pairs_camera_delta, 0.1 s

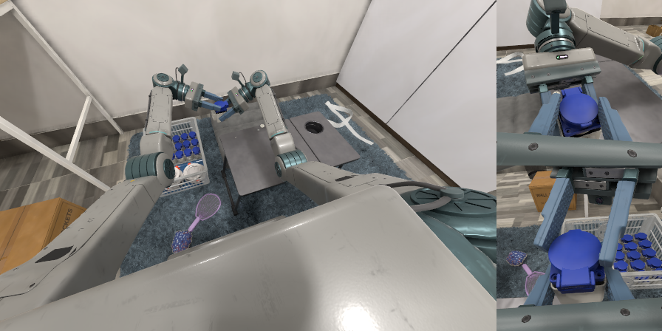R -121 -222 717, -81 53 25, -34 -78 53, 51. L -121 -252 675, 94 22 27, -4 84 -54, 46. Camera 889, 0 -56 -83

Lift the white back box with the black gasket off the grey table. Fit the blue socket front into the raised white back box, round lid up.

R: position x=+0 y=+0 z=+0 rotation rx=+0.1 ry=+0.0 rz=+0.0 grip=-10 | L: position x=+0 y=+4 z=+6 rotation rx=+0.9 ry=+0.1 rz=-0.3 grip=-10
